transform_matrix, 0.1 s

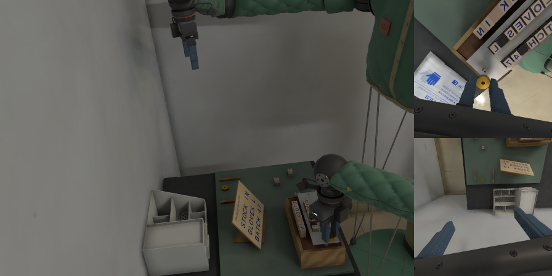R 745 -129 528, 0 0 -100, 0 100 0, 110. L 506 312 125, 0 0 -100, -93 -36 0, 24. Camera 904 1076 961, -12 -85 -51, -97 21 -13
right matrix: -1.000 0.000 -0.002 0.745 0.000 1.000 -0.002 -0.129 0.002 -0.002 -1.000 0.528; gripper: 0.110
left matrix: 0.357 -0.934 0.000 0.506 -0.934 -0.357 -0.002 0.312 0.002 0.001 -1.000 0.125; gripper: 0.024

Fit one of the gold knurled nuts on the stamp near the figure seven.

right matrix: -1.000 0.000 -0.002 0.745 0.000 1.000 -0.001 -0.129 0.002 -0.001 -1.000 0.528
left matrix: 0.356 -0.934 0.000 0.506 -0.934 -0.356 -0.002 0.310 0.002 0.001 -1.000 0.125; gripper: 0.013
